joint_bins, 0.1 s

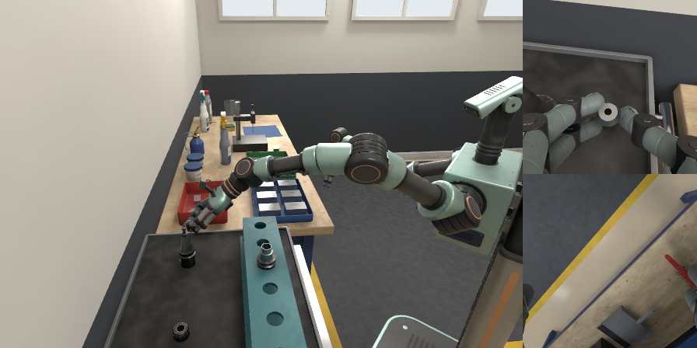R joints 57 0 59 0 -116 -90, 656 -237 842, 0 0 -100, 0 100 0, 126, tips 0 -75 146, 12 74 147, -12 74 147. L joints -41 143 66 -79 35 -21, 672 661 1046, 50 59 -64, 76 -65 0, 11, tips 0 15 145, 12 -13 147, -12 -14 147. Torso joints 567. Camera 14 1132 1594, 57 -69 -44, -77 -64 0

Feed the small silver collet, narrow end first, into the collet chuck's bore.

128 128 128 128 128 128 255 128 128 128 128 128 128 128 128 128 146 126 147 115 139 139 0 128 128 128 128 128 128 128 128 128 128
